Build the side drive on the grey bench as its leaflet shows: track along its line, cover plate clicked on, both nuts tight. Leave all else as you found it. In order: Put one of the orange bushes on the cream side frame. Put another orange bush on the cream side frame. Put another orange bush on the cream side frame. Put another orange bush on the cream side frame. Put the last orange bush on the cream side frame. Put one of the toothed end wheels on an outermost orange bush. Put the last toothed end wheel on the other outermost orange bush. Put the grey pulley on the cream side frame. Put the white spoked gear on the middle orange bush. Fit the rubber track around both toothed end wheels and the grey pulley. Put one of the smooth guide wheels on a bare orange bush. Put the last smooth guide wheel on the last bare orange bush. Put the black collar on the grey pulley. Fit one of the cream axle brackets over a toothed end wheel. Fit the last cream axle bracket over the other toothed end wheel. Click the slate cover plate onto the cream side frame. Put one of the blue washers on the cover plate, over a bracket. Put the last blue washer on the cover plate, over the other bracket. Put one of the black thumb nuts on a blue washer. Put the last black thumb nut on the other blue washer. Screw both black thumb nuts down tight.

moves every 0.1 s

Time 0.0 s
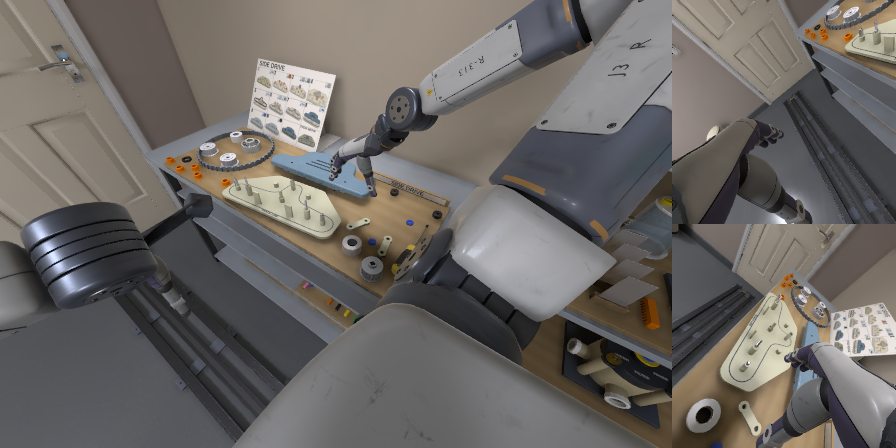C546 R511593372500600500419500559096t515488623i521606624m504606625r487607622l472604602e577494315 L429593301500600500581500441096t515512623i521394624m504394625r487393622l472396602e390541228 E446546

hold
R500498500 L500498500
R500493500e500493500 L500493500e500493500
R500486500e500486501 L500486500e500486500
R500479500e500479501 L500479500e500479500
R500475500e500476499 L500475500e500476500
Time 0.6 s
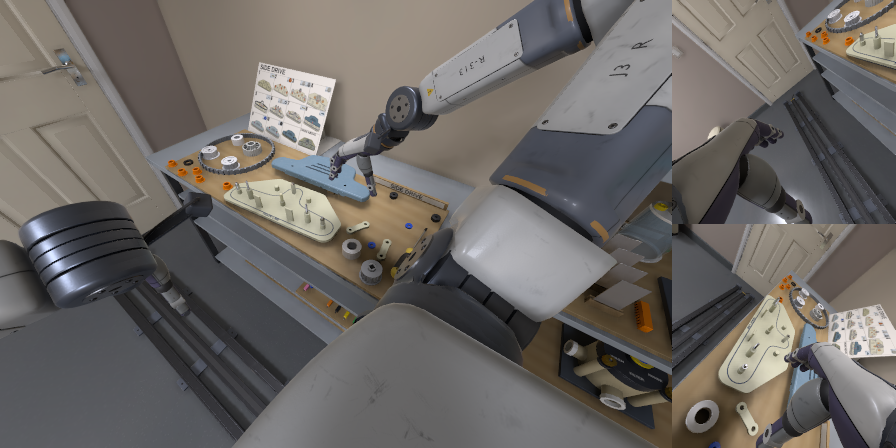C546 R511593372500600500419500559096t515488623i521606624m504606625r487607622l472604602e577494315 L429593301500600500581500441096t515512623i521394624m504394625r487393622l472396602e390541228 E446546

R500471500e501475496 L500471500e500474499
R500473500e501476497 L500473500e500475500
R500476500e500477499 L500476500e500477500
R500479500e500478501 L500479500e500479500
R500479500e500478501 L500479500e500478500
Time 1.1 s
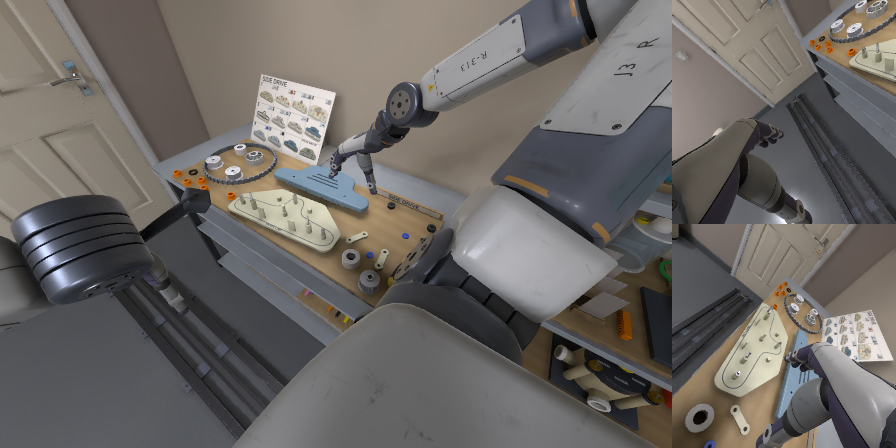C546 R511592372500600500419500559096t515488623i521606624m504606625r487607622l472604602e577493314 L429591301500600500581500441096t515512623i521394624m504394625r487393622l472396602e390541228 E446546

R500477500e500477500 L500477500e500476500
R500477500e500477500 L500478500e500477500
R500478500e500478500 L500478500e500478500
R500479500e500479501 L500479500e500479500
R500479500e500478500 L500478500e500478500
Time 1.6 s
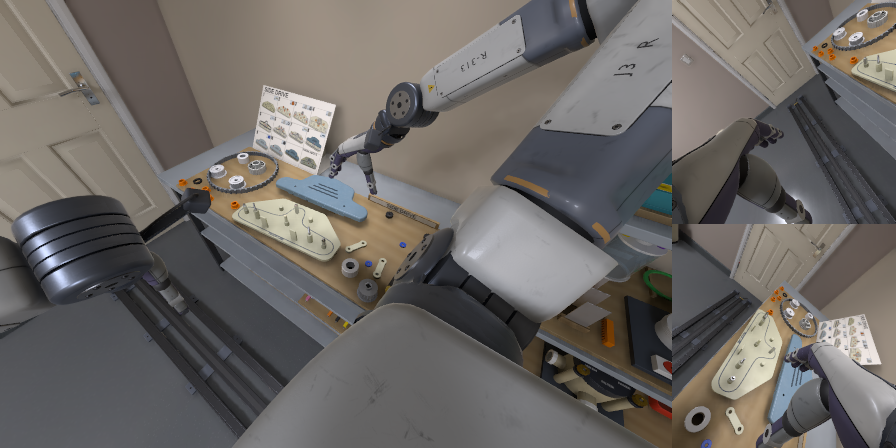C546 R511592372500600500419500559096t515488623i521606624m504606625r487607622l472604602e577493314 L429591301500600500581500441096t515512623i521394624m504394625r487393622l472396602e390540228 E446546

R500479500e500478501 L500479500e500479500
R500483500e499479504 L500483500e500480500
R500490500e499485504 L500490500e500487500
hold
L500500500
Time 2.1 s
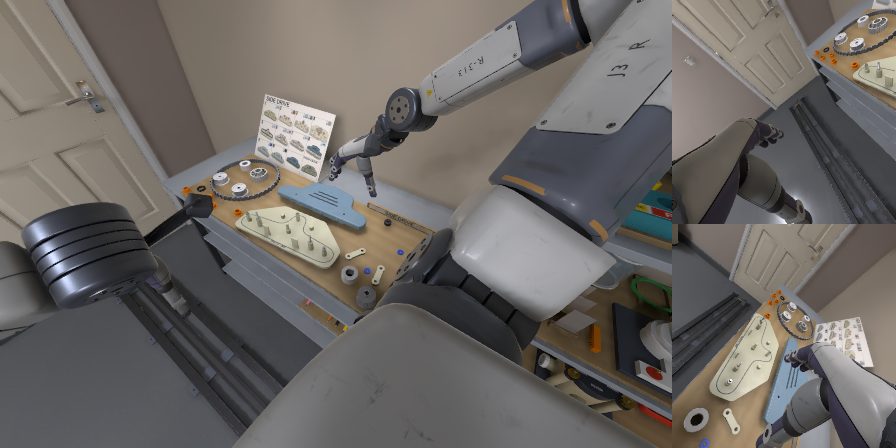C546 R511594372500600500419500559096t515488623i521606624m504606625r487607622l472604602e577494315 L429594301500600500581500441096t515512623i521394624m504394625r487393622l472396602e390542228 E446546

hold
hold
hold
hold
B502500497
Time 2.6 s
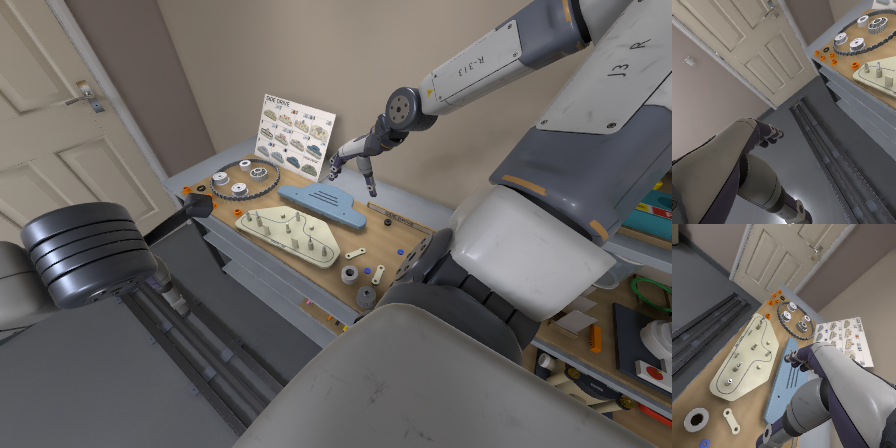C546 R511593372500600500419500559096t515488623i521606624m504606625r487607622l472604602e577494315 L429593301500600500581500441096t515512623i521394624m504394625r487393622l472396602e390541228 E446546

B505500491
B508500484
B512500477
B516501470
B520501463
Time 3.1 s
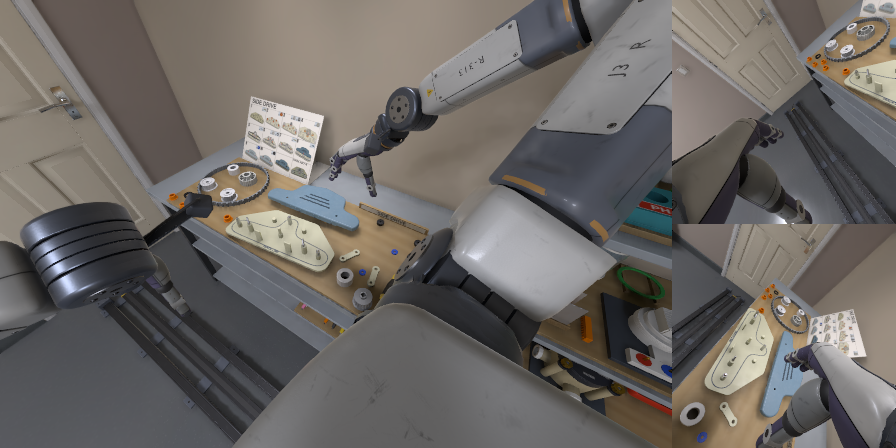C546 R511593372500600500419500559096t515488623i521606624m504606625r487607622l472604602e576494315 L429593301500600500581500441096t515512623i521394624m504394625r487393622l472396602e389541228 E446546

B524501457
B528503451
B532505446
B537506440
B540508436
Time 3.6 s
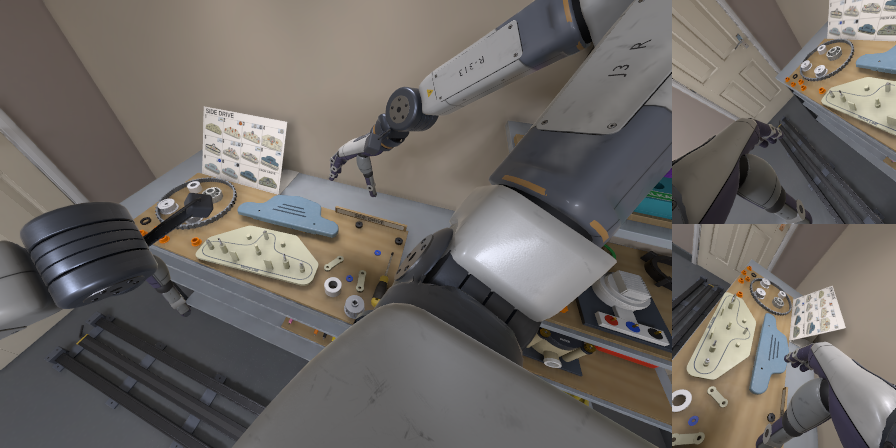C546 R511593372500600500419500559096t515488623i521606624m504606625r487607622l472604602e577494315 L429593301500600500581500441096t515512623i521394624m504394625r487393622l472396602e390541228 E446546

B543512431
B546515427
B549518423
B550522420
B551526417
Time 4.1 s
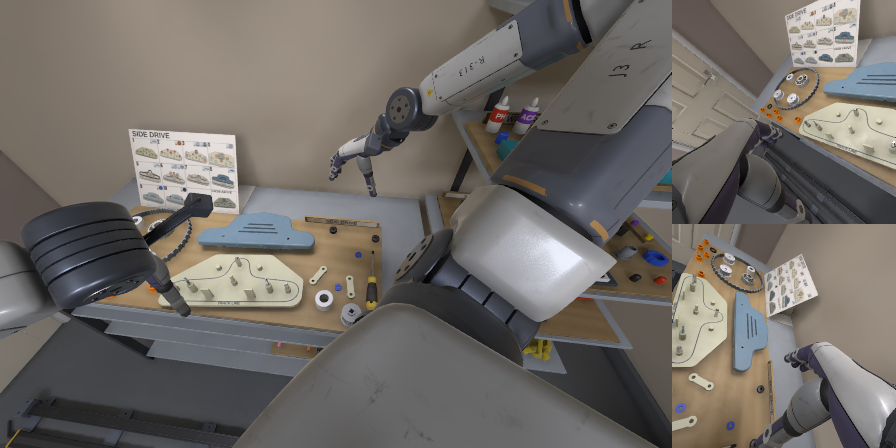C546 R511593372500600500419500559096t515488623i521606624m504606625r487607622l472604602e577494315 L429593301500600500581500441096t515512623i521394624m504394625r487393622l472396602e390541228 E446546

B551531415
B551535414
B549537415
B547541414
B542544415
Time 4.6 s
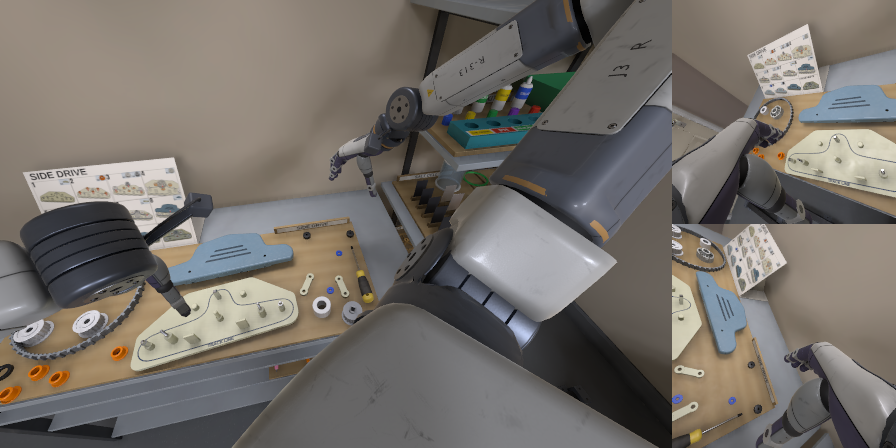C546 R511593372500600500419500559096t515488623i521606624m504606625r487607622l472604602e577494312 L429593301500600500581500441096t515512623i521394624m504394625r487393622l472396602e387541231 E446546

B539545416
B536546417
B531547418
B526546422
B523544425
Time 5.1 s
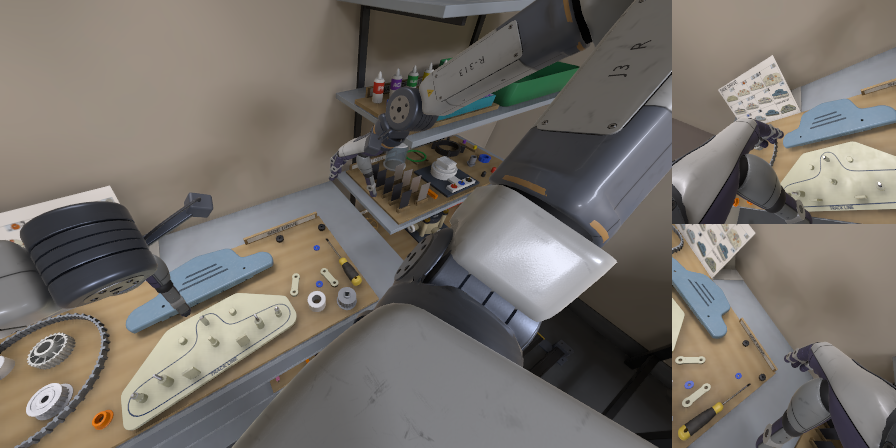C546 R511593372500600500419500559096t515488623i521606624m504606625r487607622l472604602e577494315 L430593301500600500581500441096t515512623i521394624m504394625r487393622l472396602e390541228 E446546

B519542429
B515540432
B511536439
B508532444
B506529449
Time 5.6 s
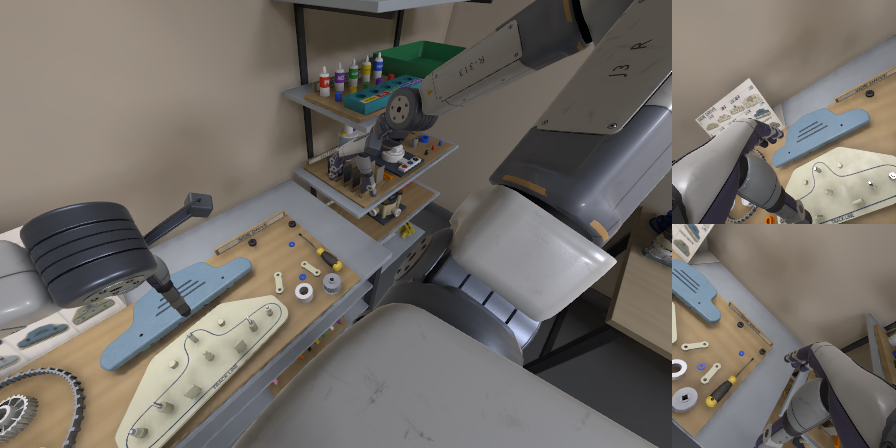C546 R511593372500600500419500559096t515488623i521606624m504606625r487607622l472604602e577494315 L430593301500600500581500441096t515512623i521394624m504394625r487393622l472396602e390541228 E446546

B504525455
B503522461
B502518467
B501514473
B500509481
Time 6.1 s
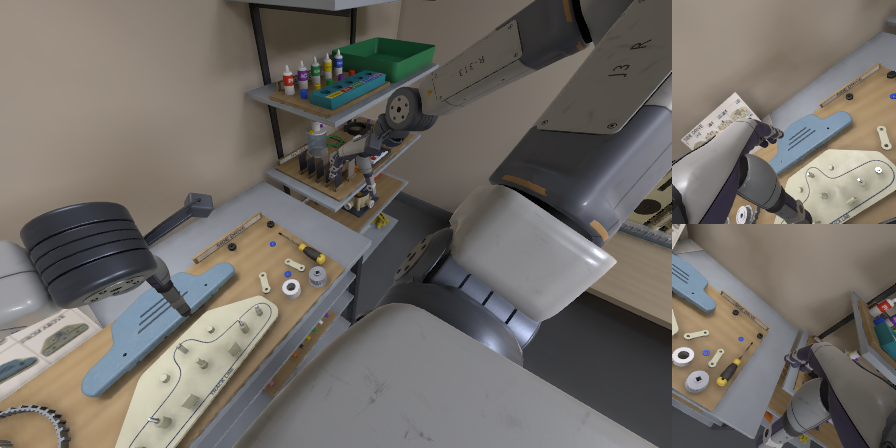C546 R511593372500600500419500559096t515488623i521606624m504606625r487607622l472604602e577494315 L430593301500600500581500441096t515512623i521394624m504394625r487393622l472396602e390541228 E446546

B500506488
hold
hold
hold
hold
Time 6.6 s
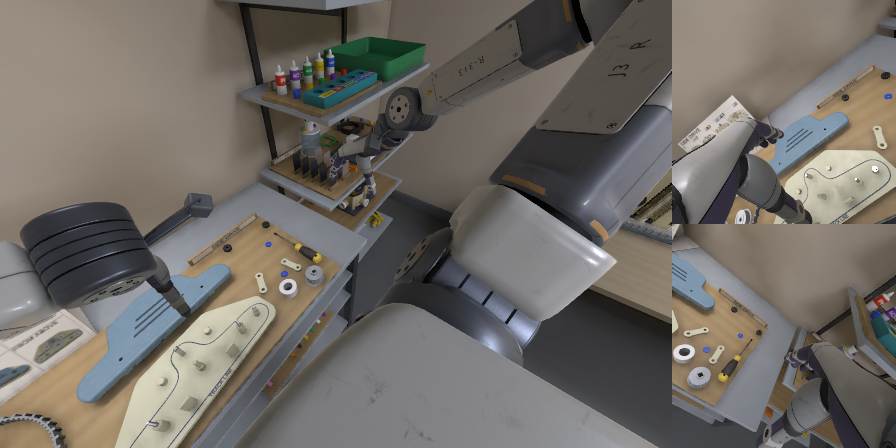C546 R511593372500600500419500559096t515488623i521606624m504606625r487607622l472604602e577494315 L430593301500600500581500441096t515512623i521394624m504394625r487393622l472396602e390541228 E446546

hold
E501500
E515502
E542506
E577512
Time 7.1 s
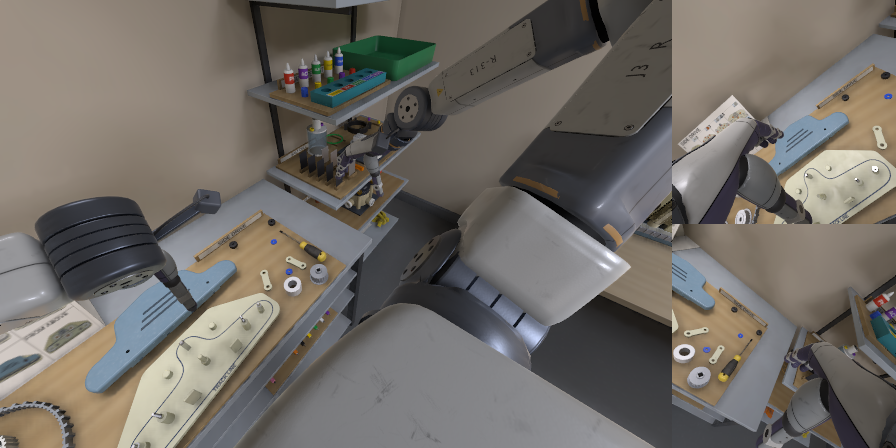C547 R519593372500600500422500563096t515488623i521606624m504606625r487607622l472604602e581494311 L433593305500600500578500437096t515512623i521394624m504394625r487393622l472396602e390541234 E449547

E608517
E630520
E637521
E630519
E607516
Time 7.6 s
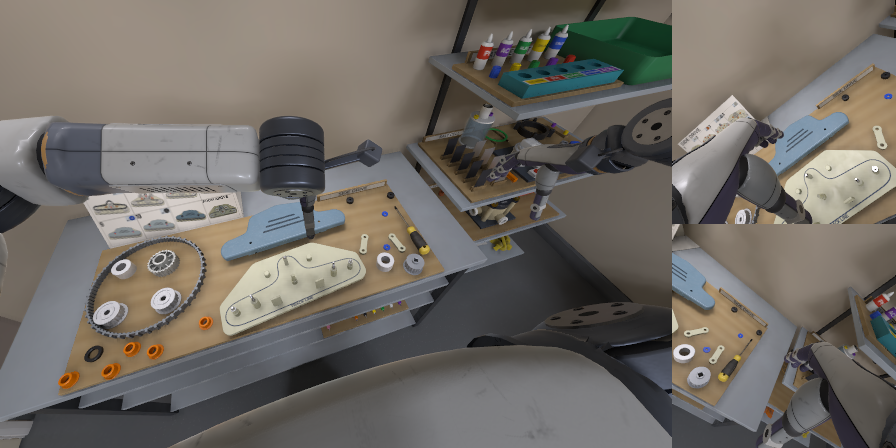C552 R600591334500600500475500597096t515488623i521606624m504606625r487607622l472604602e614492248 L491591331500600500525500403096t515512623i521394624m504394625r487393622l472396602e414539300 E486552

E572511
hold
hold
hold
hold
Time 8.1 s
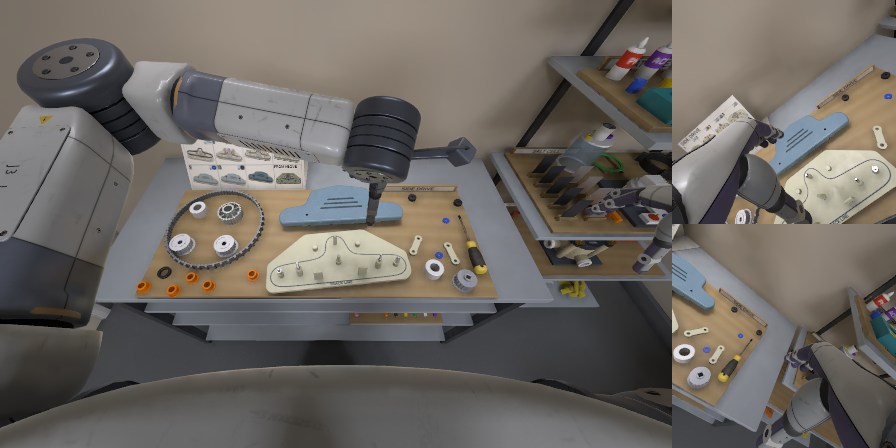C555 R622591307500600500500500600096t515488623i521606624m504606625r487607622l472604602e614491220 L516590331500600500500500400096t515512623i521394624m504394625r487393622l472396602e434539320 E500554

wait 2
L498500500
R498502503 L490502501
R495505506 L478505502
R491508510 L463509504
R488509514 L451512506
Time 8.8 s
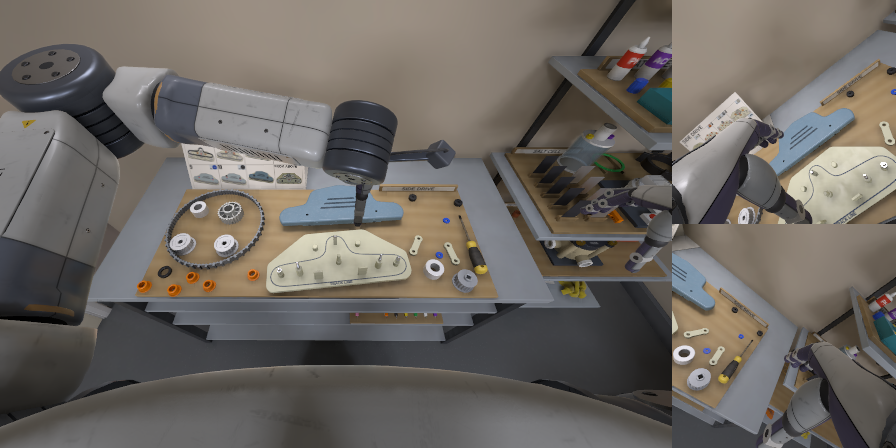C555 R621592309500600500500500600096t515488623i521606624m504606625r487607622l472604602e614490224 L508592331500600500500500400096t515512623i521394624m504394625r487393622l472396602e425540319 E500554

R485512518 L444513507e442506482
R483514520 L441514506
R482517520 L441513506
R482518521 L441514506
R482520520e499503540 L441514506e444509460
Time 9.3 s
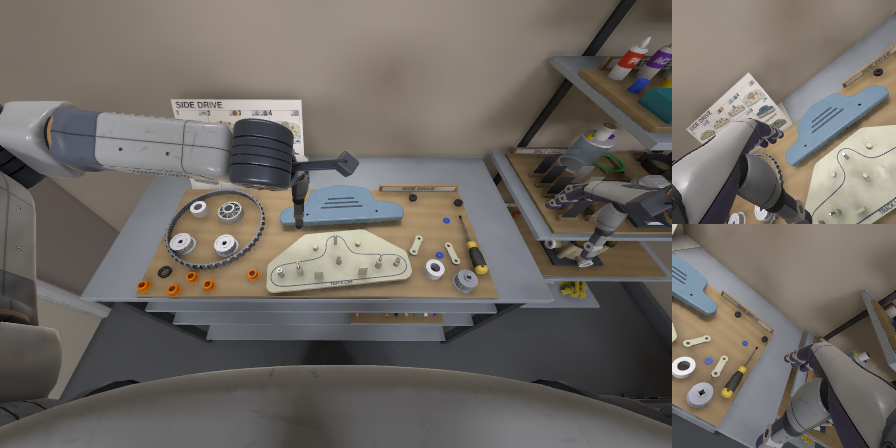C555 R613600318500600500500500600096t515488623i521606624m504606625r487607622l472604602e613488243 L480599335500600500500500400096t515512623i521394624m504394625r487393622l472396602e396545306 E500554

R482520519e501507536 L442515505e448508456
R482522516e502510534 L443516503e452509452
R481523515e503512534 L443517502e456511449
R481524513e504515531 L443519500e461510446
R481525512e506518529 L443521499e466510444
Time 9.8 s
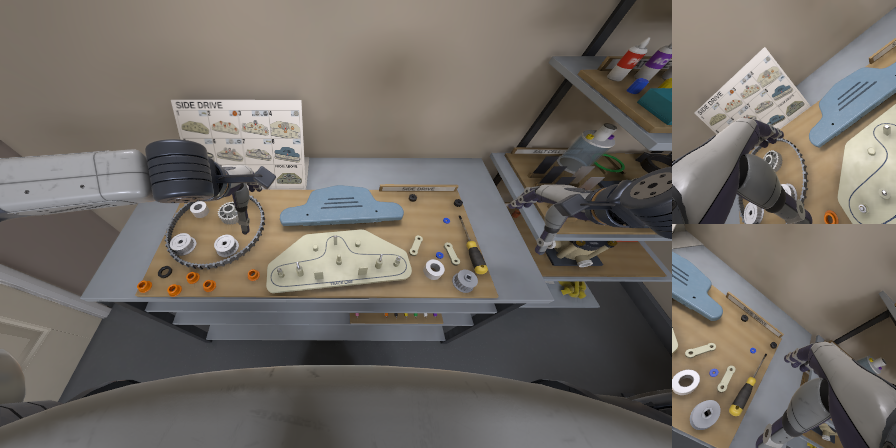C555 R603611326500600500500500600096t515488623i521606624m504606625r487607622l472604602e614493260 L451607336500600500500500400096t515512623i521394624m504394625r487393622l472396602e372550282 E500554

R481526510e507520527 L444524496e472509445
R482526508e506521526 L445525495
R483526506e508523522 L447527492
R484524504e509524518 L448528491
R487520502 L451528490
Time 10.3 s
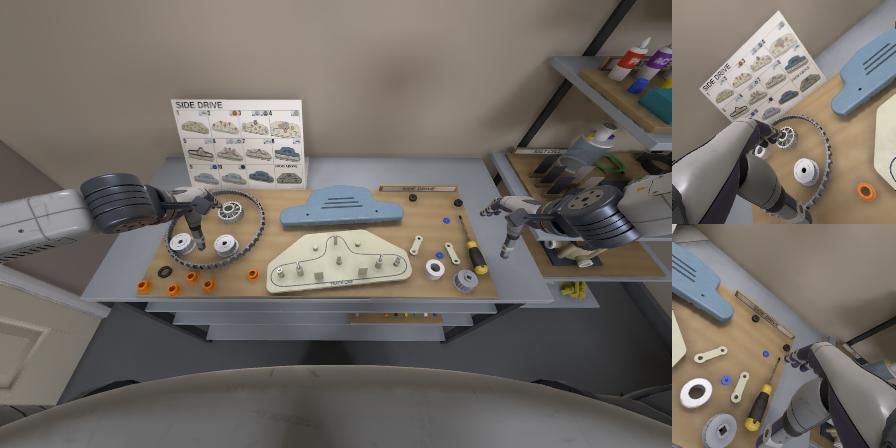C555 R594624330500600500500500600096t515488623i521606624m504606625r487607622l472604602e617504273 L424620333500600500500500400096t515512623i521394624m504394625r487393622l472396602e361553256 E500554

R490517501 L455527489
R492513501 L466522490
R495509500 L477515493
R497505500 L489508496
hold
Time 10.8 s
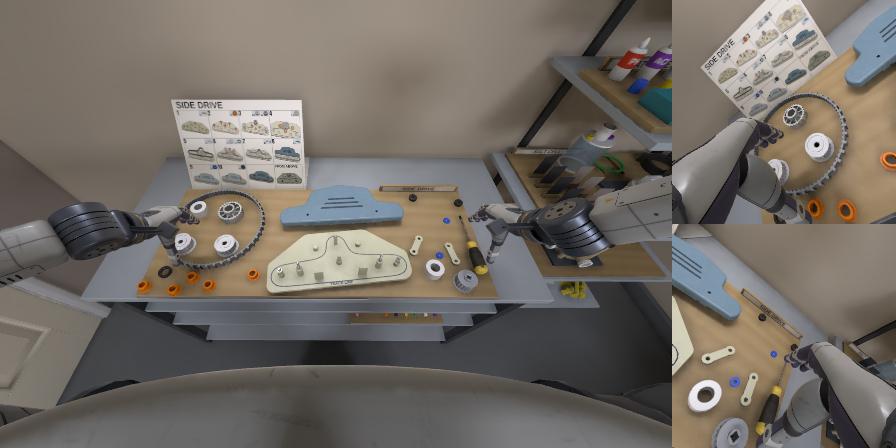C555 R591630331500600500500500600096t515488623i521606624m504606625r487607622l472604602e619510277 L408630329500600500500500400096t515512623i521394624m504394625r487393622l472396602e359554243 E500554

L500500500
hold
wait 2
Li501500500r500508501l500502501
Li502500500m501500500r500538496l502520507
Li502500500m502500500r502563471l505551498
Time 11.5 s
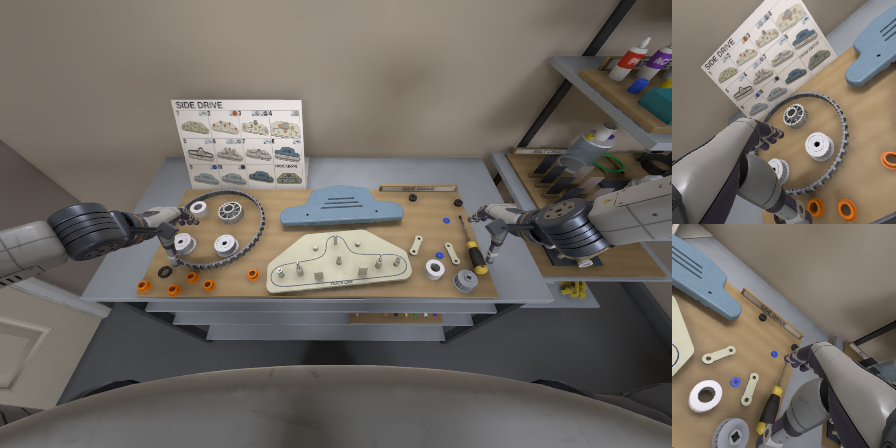C555 R591630331500600500500500600096t515488623i521606624m504606625r487607622l472604602e619510277 L408630329500600500500500400096t515512623i522395624m504394625r487407623l472401605e359554243 E500554

Lr502553450l507562471
Lr502526452l505541452
Lr501505473l502514464
Ll500500482
hold
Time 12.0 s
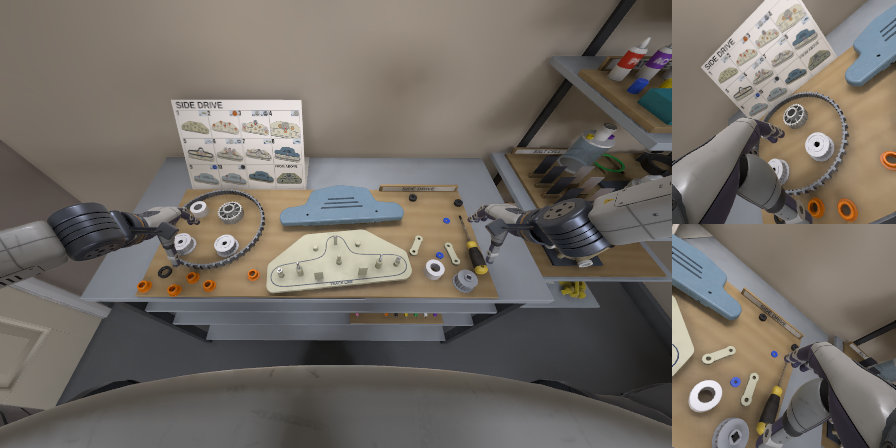C555 R591630331500600500500500600096t515488623i521606624m504606625r487607622l472604602e619510277 L408630329500600500500500400096t515512623i523394624m506394625r490460568l478462563e359554243 E500554

L502500495500501500500t500489501i501515501m500512500r500499498l501499497
L505501486500503500500t500488501r500499499
L508507474500505500500t500486501i500513500m500512500
L511517464500506500500t500488500i500511500m500512500
L510530467500506500500t500488500i500512500m500512500
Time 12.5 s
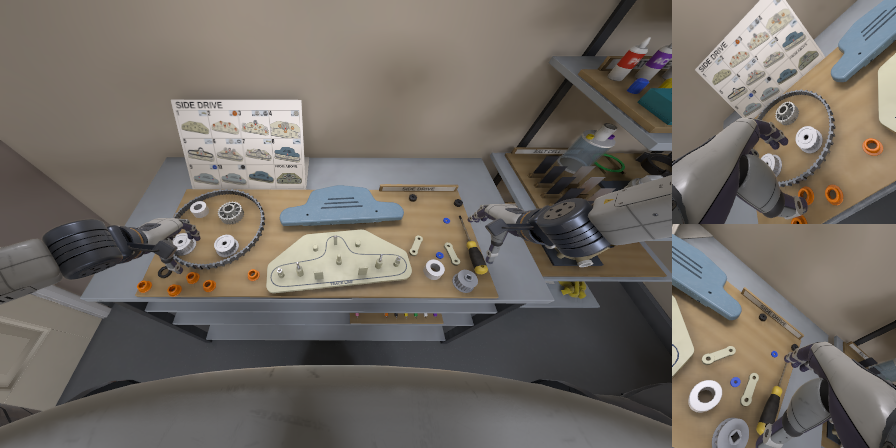C555 R591630331500600500500500600096t515488623i521606624m504606625r487607622l472604602e619510277 L411633320500600500494500400071t515497625i524412625m506409625r490460566l479461560e359553237 E500554

L506542479t500488500i500512500m500512500
L503543491t500489500i500511500m500512500
L501534498t500490500i500505500m500511500
L500520500t500498500i500504500m500505500
L500509500t500498500m500503500
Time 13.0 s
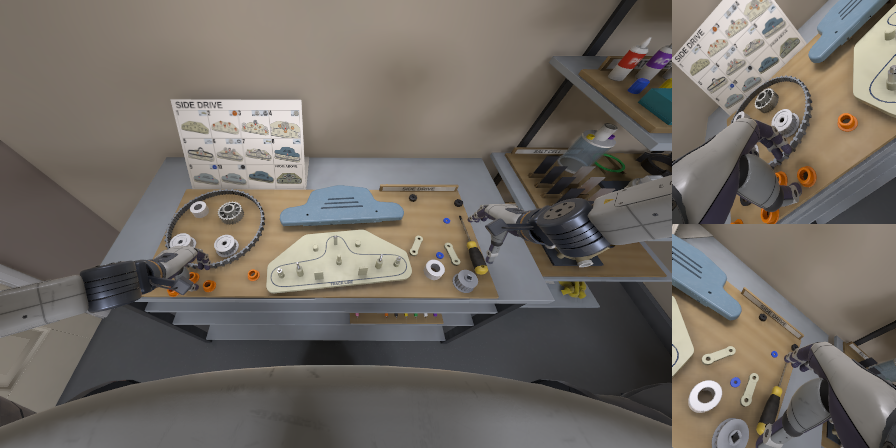C555 R591630330500600500500500600096t515488623i521606624m504606625r487607622l472604602e619510277 L413650314500600500491500400040t515481625i524426625m506427625r490460566l479461560e360556242 E500554

L500502499500501500500t500498500i500503500m500502500
L500500500t501485497i499508498m500508498r500500498l500500498
Lt500494499i500502499m500503499r500500499l500500499
Lt500501500i500497500m501498500
Lr500500501l500500501
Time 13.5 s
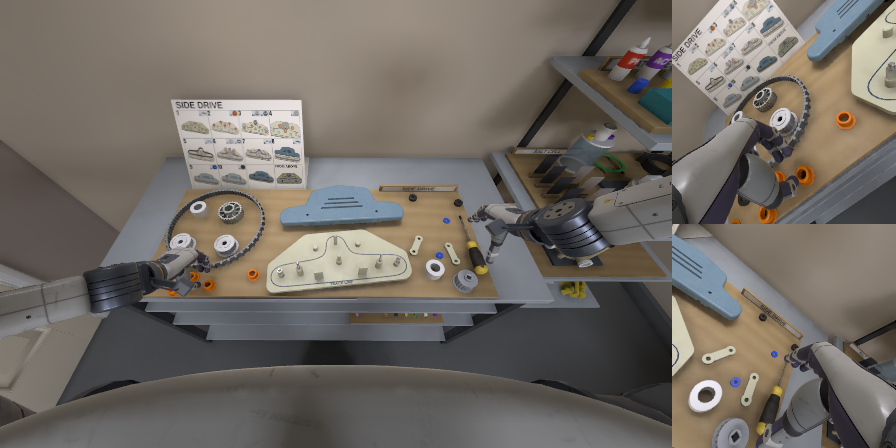C555 R591630331500600500500500600096t515488623i521606624m504606625r487607622l472604602e619510277 L413650315500600500490500401029t515474623i524431624m506431624r490460565l479461559e359556243 E500554

L500504500i500497501m500497501
L500512501
L500520501500499500500
L500523501
L500522500
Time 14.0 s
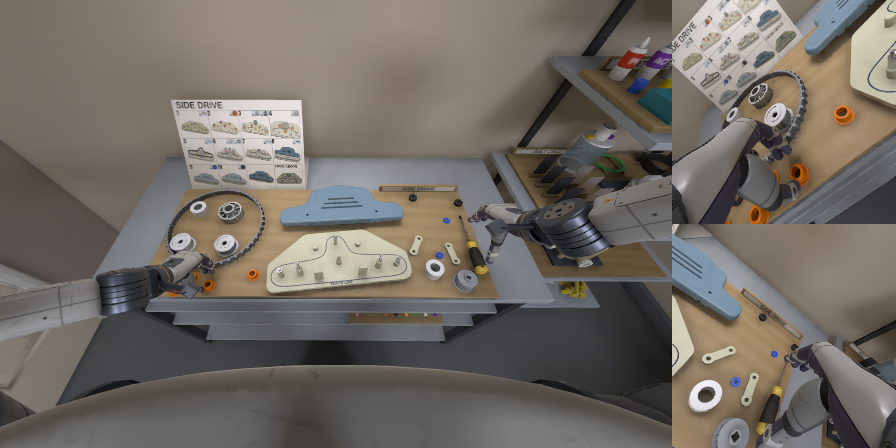C555 R591630331500600500500500600096t515488623i521606624m504606625r487607622l472604602e619510277 L413657315500600500491500400036t515478624i524428625m506427625r490460566l479461560e360558247 E500554

L500519500
L500513500e502503512
L500506500
hold
hold
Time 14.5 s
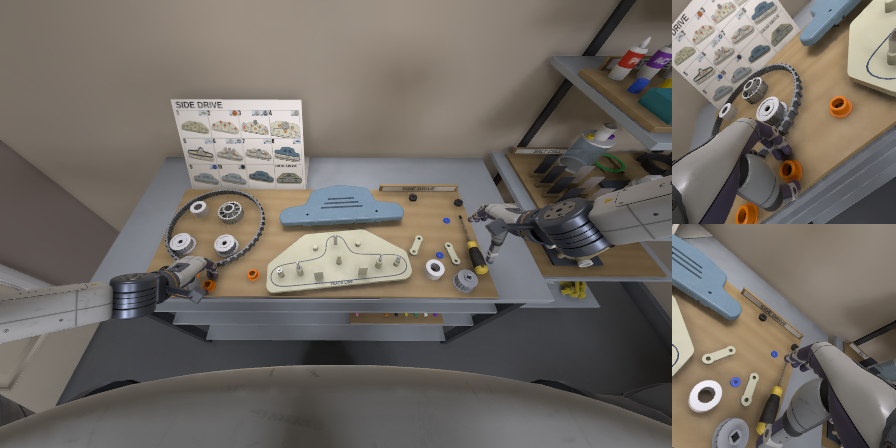C555 R591630331500600500500500600096t515488623i521606624m504606625r487607622l472604602e619510277 L413662315500600500491500400036t515478624i524428625m506428625r490460566l479461560e361560252 E500554

hold
Lt500495500i500505500m500505500
hold
Li500505500m500505500
Lt500496500i500505500m500505500
Li500505500m500505500
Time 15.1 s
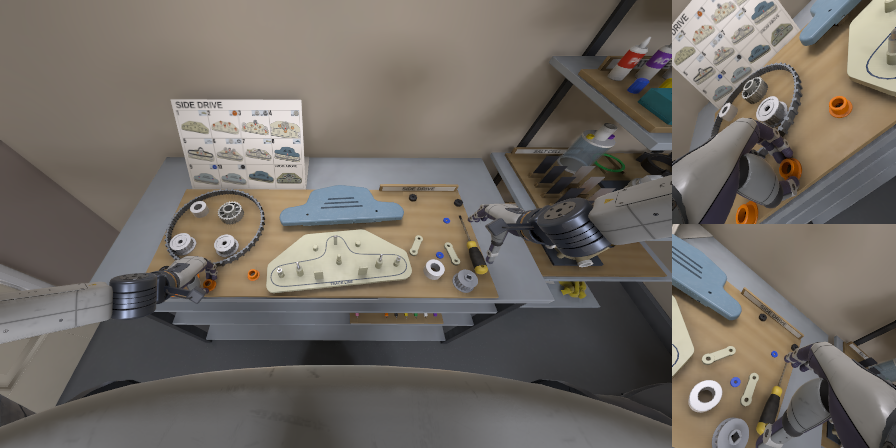C555 R591630331500600500500500600096t515488623i521606624m504606625r487607622l472604602e619510277 L413662315500600500491500400024t515473624i524434626m506434625r490460566l479461560e361560252 E500554

Lt500497500i500506500m500505500
Lt500501500i500506500m500501500
Lt500499500i500501500m500501500
Lt500492498i499502498m500504498r500500499l500500499
Lt501485496i499505498m500507497r500500497l500500497
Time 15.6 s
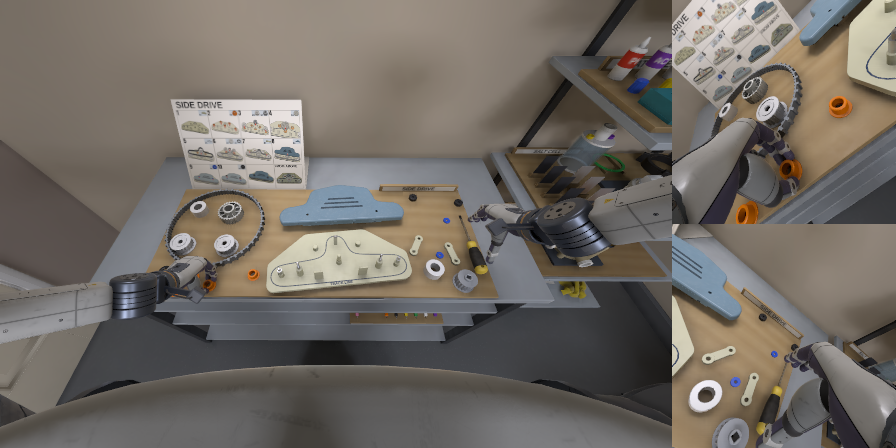C555 R591630331500600500500500600096t515488623i521606624m504606625r487607622l472604602e619510277 L413662315500600500491500400021t515473624i524438626m506437626r490460566l479461560e361560252 E500554

Lt501487496i499505498m500506497l501500497
Lt501488497i499506499m500506498r500500497
Li499506498r500500497l501499498
Lt501488497l501500498
Lm500507497r500500497l500500498
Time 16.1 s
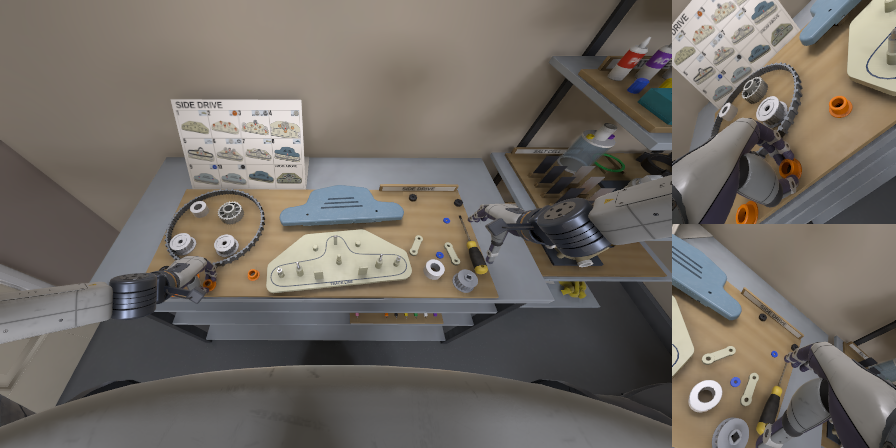C555 R591630331500600500500500600096t515488623i521606624m504606625r487607622l472604602e619510277 L413662315500600500491500400019t515471624i524438625m506437625r490460561l479460555e361560252 E500554

Lr500500497l500500498
L500495500t501487496i499506498l500500498
L500485500t501486496r500499497l500499498
L501470501l500499498
L503456501i499507498
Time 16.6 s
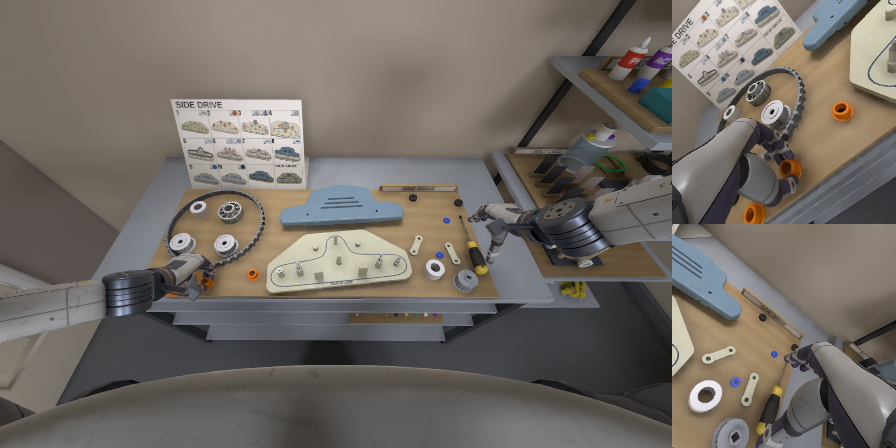C555 R591630331500600500500500600096t515488623i521606624m504606625r487607622l472604602e619510277 L413657315500600500491500400018t515471624i524438625m506437625r490459557l479459552e360558248 E500554

L512449502500501500500t501485496m499507497r499499499l500499499
L523449503500503500500l500499499
L537460506500504500500t501484496i499508498m500508497r500498499
L549475508500505500500m500508497
L557490509500505500500
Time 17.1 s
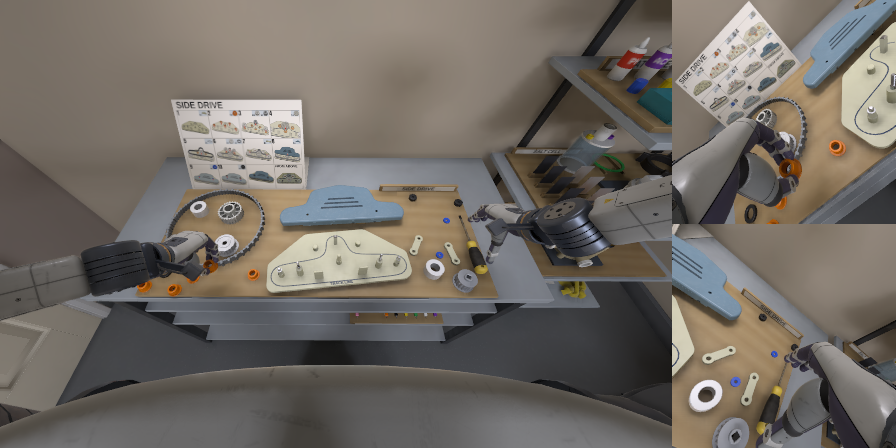C555 R591630331500600500500500600096t515488623i521606624m504606625r487607622l472604602e619510277 L426636317500600500486500401018t515471624i524438625m506437625r490457556l478458551e360556248 E500554

L559497510500506500500e516510565
L560500509500506499500e522510567
L560500508500506500500e529510568
L560500507500506500500e535511565
L559499508500506500500
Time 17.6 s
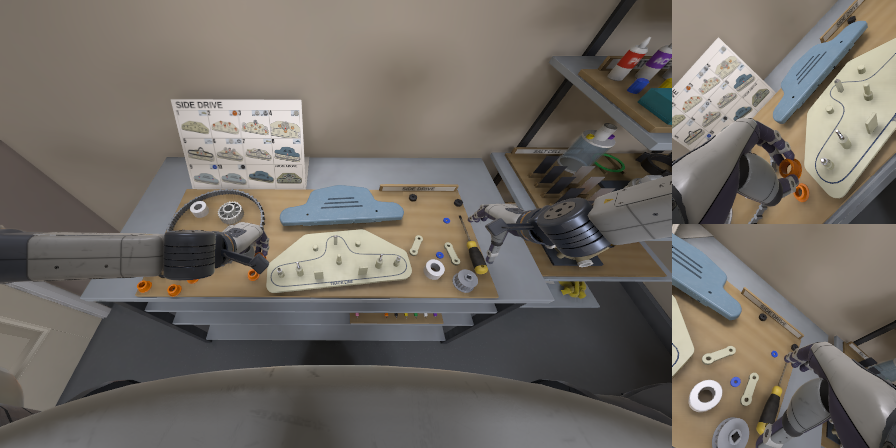C555 R591630331500600500500500600096t515488623i521606624m504606625r487607622l472604602e619510277 L456635321500600500476500403018t515471624i524438625m506437625r490457556l478458551e372561281 E500554

L560500508500506499500
L560500507500505500500
L561500506500505500500e551510547
L560499506500506500500e554507541
L560499507500506500500e553507535
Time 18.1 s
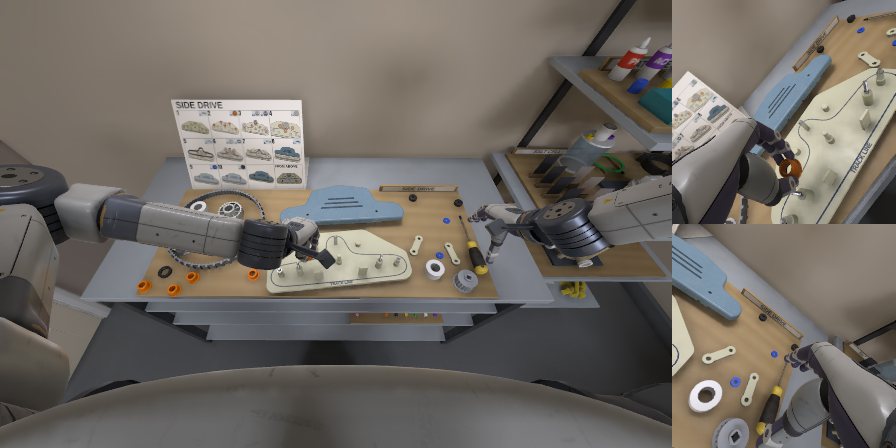C555 R591630331500600500500500600096t515488623i521606624m504606625r487607622l472604602e619510277 L486635325500600500467500406018t515471624i524438625m506437625r490457556l478458551e397567305 E500554

L560500507500506500500e555507530
L560500507501506499500e555505525
L560499507501506499500
L560499507500506499500
L559500506500506500500t502484495e554503512
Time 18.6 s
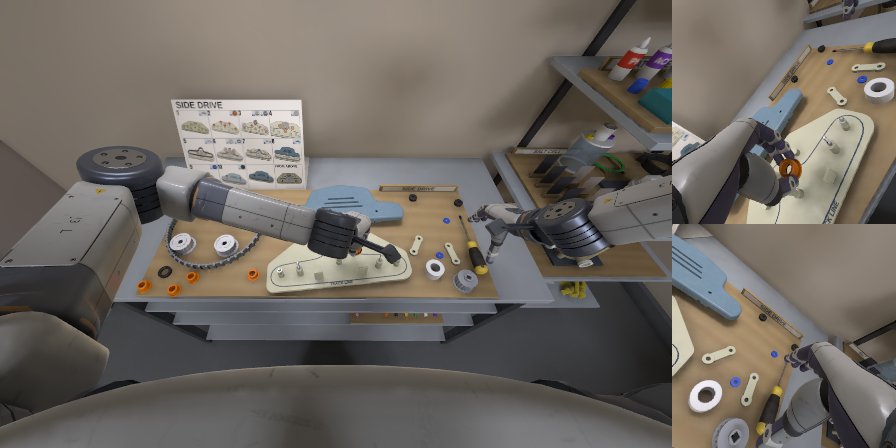C555 R591630331500600500500500600096t515488623i521606624m504606625r487607622l472604602e619510277 L516635328500600500457500410018t515471624i524438625m506437625r490457556l478458551e424570317 E500554

L558500506500506500500
L556500507501505500500
L546502506500504499500
L534504504500503499500
L519503502e518502499
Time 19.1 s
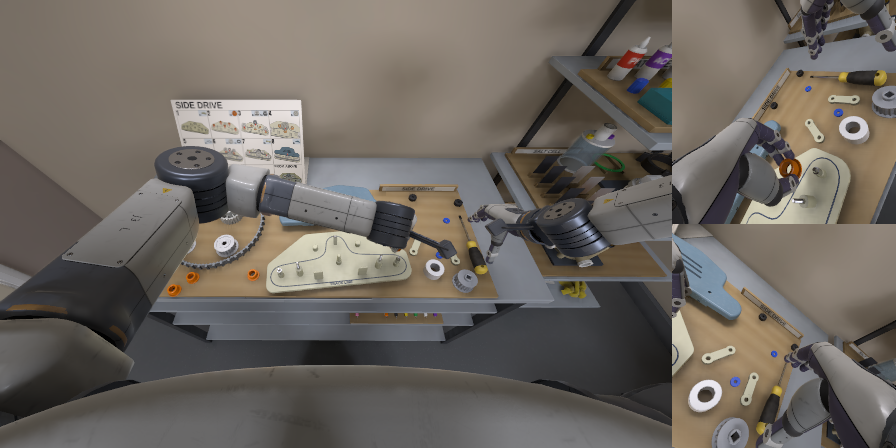C555 R591630331500600500500500600096t515488623i521606624m504606625r487607622l472604602e618510277 L541636331500600500450500413018t516471624i524438625m506437625r490457556l478458551e446572319 E500554

L508501501501501500500e508498500
hold
L499500500
hold
L500502499
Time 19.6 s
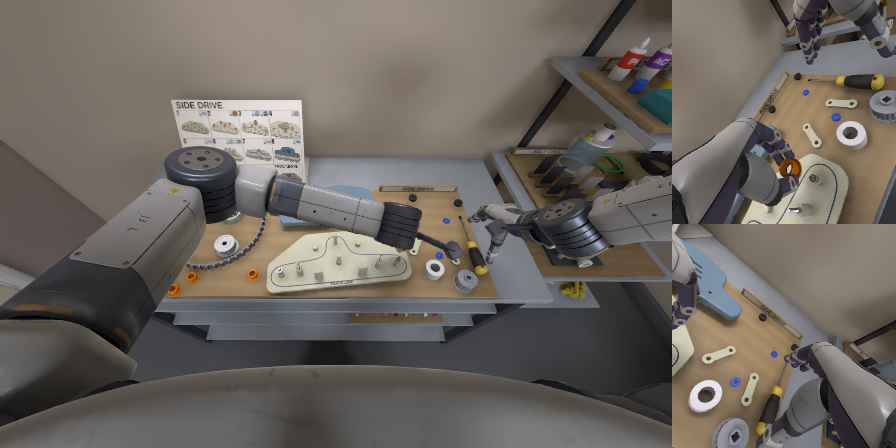C555 R591630331500600500500500600096t515488623i521606624m504606625r487607622l472604602e619510277 L543636331500600500449500414018t516471624i524438625m506437625r490457556l478458551e449572319 E500554

L500508497
L501515494500500499500
L501520493
L501521493
L501517496
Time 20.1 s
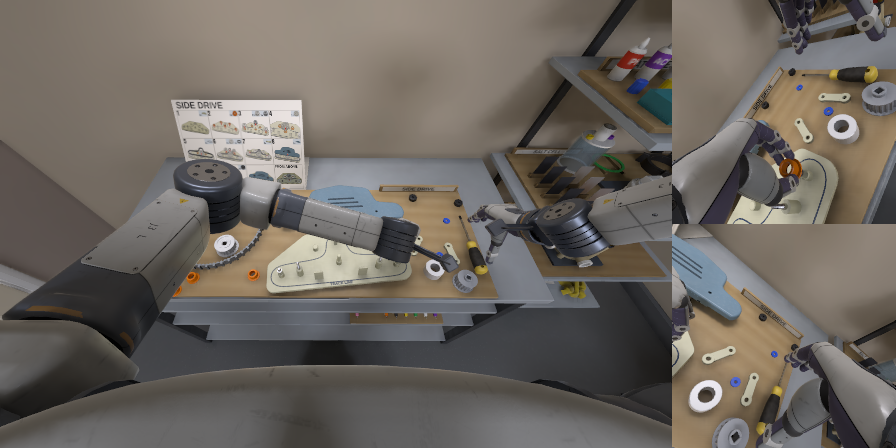C555 R591630331500600500500500600096t515488623i521606624m504606625r487607622l472604602e619510277 L544644328501600500449501414018t516471624i524438625m506437625r490457556l478458551e450577318 E500554

L501514498
L500511500e502503499
L500511500
L500511501
L500511500
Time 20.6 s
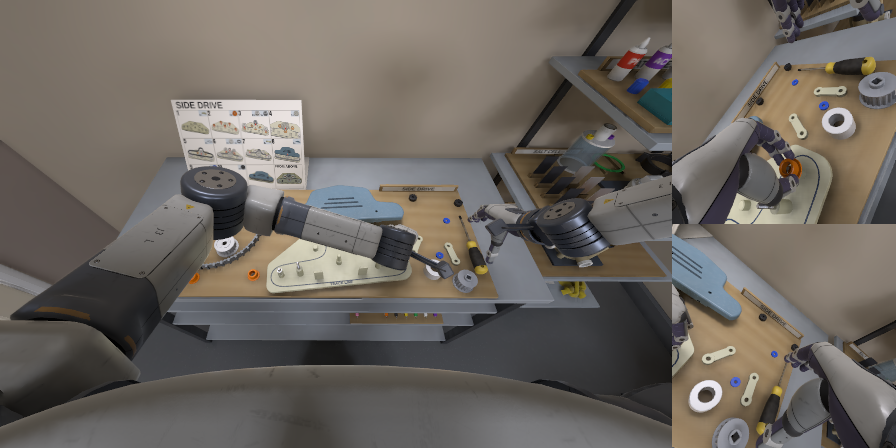C555 R591630331500600500500500600096t515488623i521606624m504606625r487607622l472604602e619510277 L544650328501600500449501414018t516471624i524438625m506437625r490457556l478458551e450580317 E500554

L500511500
L500511500
L500511500
L500510500
L500510500
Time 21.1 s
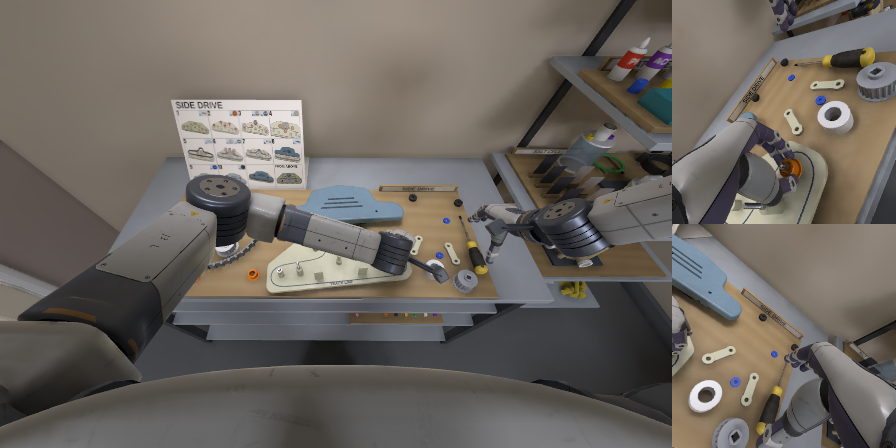C555 R591630331500600500500500600096t515488623i521606624m504606625r487607622l472604602e619510277 L544655328501600500449501414018t516471624i524438625m506437625r490457556l478458551e451583315 E500554

L500510499
hold
L500502500
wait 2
Lt500492498i499504499m500504499
Lt500501500i500501500m500501500
Lt500502500i500498500m500498500
Lt500504500i500496500m500496500
Lt500508500i500489500m500491500r500501502l500501501
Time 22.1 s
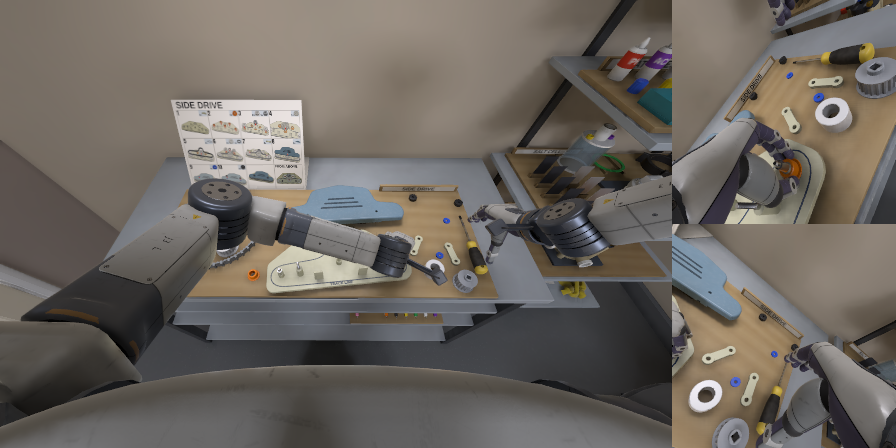C555 R591630331500600500500500600096t515488623i521606624m504606625r487607622l472604602e619510277 L544657328501600500449501414023t516473624i524436626m506435625r490457556l478458551e451585315 E500554

Lm500492500r500503503l501503503
L500500500t500503500i499494500r500502506l500501504
Lm500499500r500501504l500501503
Li500501500l500499504
Lt499500500r500500502l501501504
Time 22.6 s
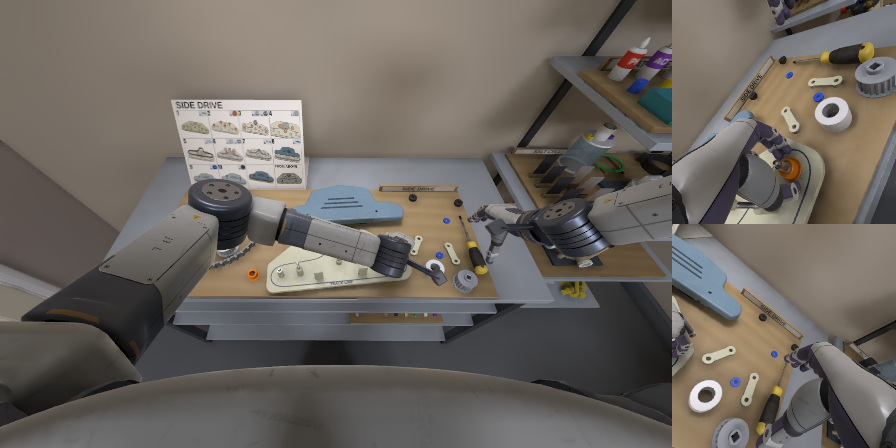C555 R591630331500600500500500600096t515488623i521606624m504606625r487607622l472604602e619510277 L544657328501600500449501414036t516479624i524427626m506428626r490460561l478460555e451585315 E500554

L500494500l501501504
L500485500r500500502e499489505
L497472500r500500502e495481508
L491460500500499500500r500500502e488476509
L478458499500498500500r500500502e477477508
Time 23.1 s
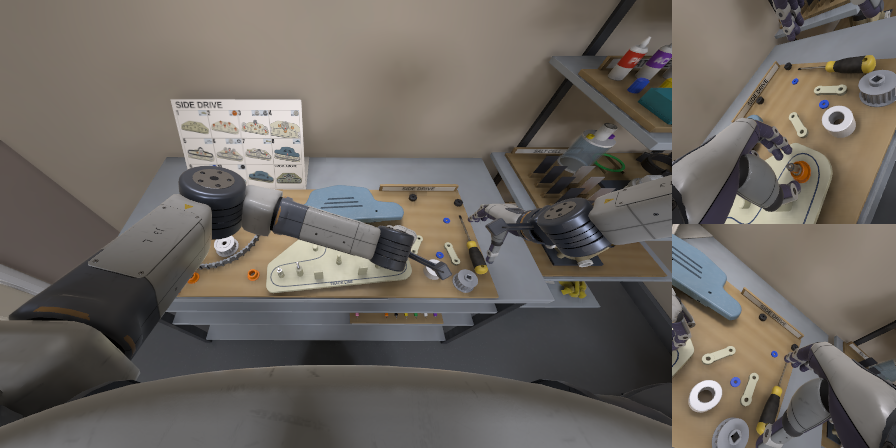C555 R591630331500600500500500600096t515488623i521606624m504606625r487607622l472604602e619510277 L542647328501600501450501414036t515479624i524428626m506428626r490460565l479461559e449578317 E500554

L462467498500497500500e463479506
L450480497499497500500e453485502
L444491498499496500500e448490497
L441498497499496501500e446494492
L442501497500496501500e446495488
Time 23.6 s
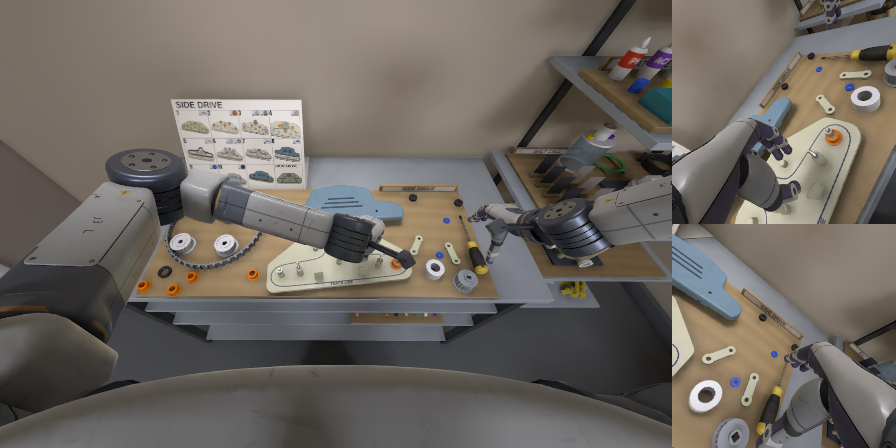C555 R591630331500600500500500600096t515488623i521606624m504606625r487607622l472604602e619510277 L519638327501600500455501411036t515479624i524428626m506428626r491460566l479461559e426571317 E500554

L442501497500496500500e446493484
L442501497500496500500e446492480
L441500497499495501500e447492476
L441500496499495501500e446492471
L442500496500496500500e446490466
